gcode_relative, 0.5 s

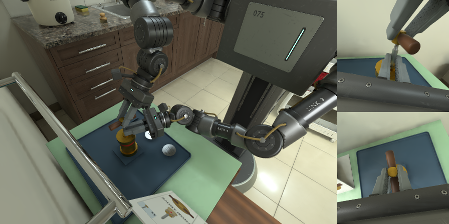R 614 -181 191, 61 0 -79, -1 -100 0, 21. L 610 -179 133, 92 -38 -6, -38 -93 0, 11. Base. Camera 767 173 590, -51 -50 -70, -73 68 4

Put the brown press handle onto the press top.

T1 G91 G1 X-0.4 Y-0.8 Z-8.6 A0.0 B0.0 C0.0 S0.0
T2 G91 G1 X0.0 Y0.0 Z0.0 A0.0 B0.0 C0.0 S0.0
